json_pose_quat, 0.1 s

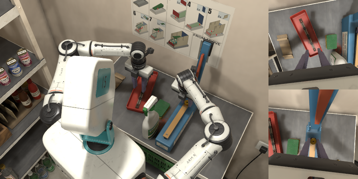R 582 -22 106, 25 2 -97, 9 -100 0, 27. L 485 202 130, 0 0 -100, 16 -99 0, 40. Camera -146 -395 1253, 43 43 -79, 67 -74 -4
{"right": {"position": [0.582, -0.022, 0.106], "rotation": [0.007, -0.991, -0.047, -0.126], "gripper": 0.027}, "left": {"position": [0.485, 0.202, 0.130], "rotation": [0.001, 0.997, 0.079, -0.002], "gripper": 0.040}}

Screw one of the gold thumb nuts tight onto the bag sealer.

{"right": {"position": [0.583, -0.022, 0.106], "rotation": [-0.017, -0.983, 0.136, -0.125], "gripper": 0.042}}
